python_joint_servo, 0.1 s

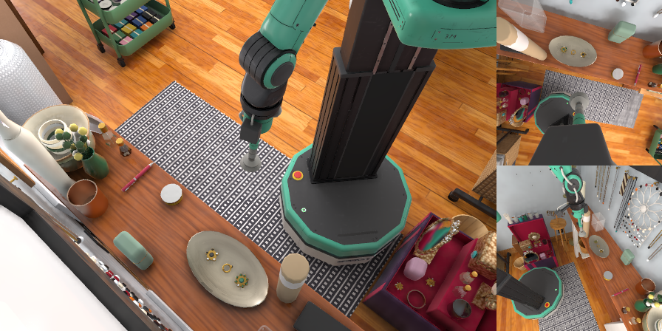R joints 61 36 15 93 -2 29 -31, 281 -425 253, 6 -12 -99, -46 -89 8, 40. Torso joints 899. Camera 662 -446 918, -49 2 -87, 9 100 -3
arm.servo_j([1.056, 0.634, 0.261, 1.623, -0.043, 0.501, -0.548])
arm.gripper.move(0.040)
torso.move(0.899)

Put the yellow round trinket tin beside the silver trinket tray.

arm.servo_j([1.132, 0.756, 0.240, 1.484, -0.045, 0.506, -0.535])
